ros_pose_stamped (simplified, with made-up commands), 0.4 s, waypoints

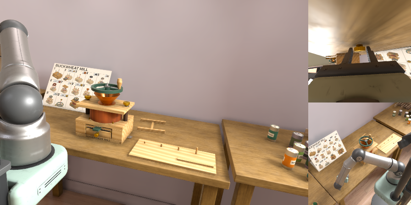R 442 273 18, 41 -69 -59, 86 52 0, 41. Base. Camera -475 -470 499, 94 16 -30, 20 -98 10
pose: {position: {x: 0.4417, y: 0.2730, z: 0.0180}, orientation: {x: 0.438, y: 0.776, z: -0.225, w: 0.394}}
gripper: {position: 0.0414}
base: {forward: 0.0000, left: 0.0000, turn_left: 0.000}

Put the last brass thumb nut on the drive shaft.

pose: {position: {x: 0.4393, y: 0.2753, z: 0.0603}, orientation: {x: 0.469, y: 0.826, z: -0.158, w: 0.271}}
